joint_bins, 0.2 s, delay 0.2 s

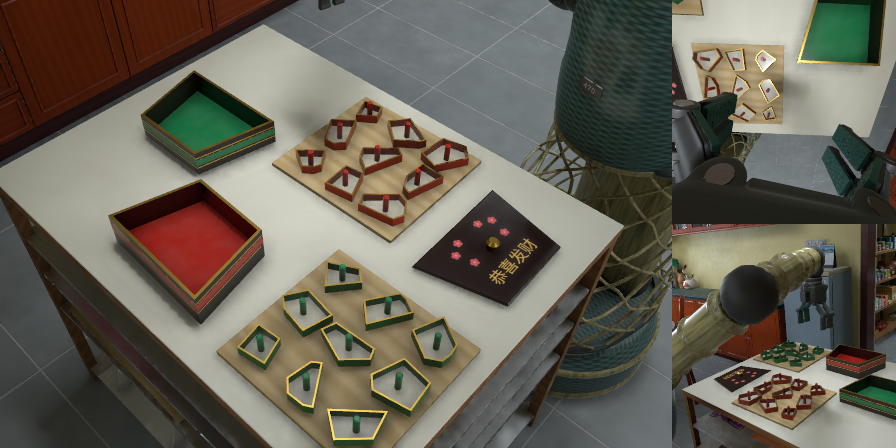R joints 151 53 46 105 -57 -91 39, 649 -343 349, 0 0 -100, 0 -100 0, 112. Torso joints 567. Base. Camera 1271 717 1049, -36 -57 -74, -84 54 0

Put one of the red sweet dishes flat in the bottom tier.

131 127 133 143 133 130 130 255 127 128 128 128
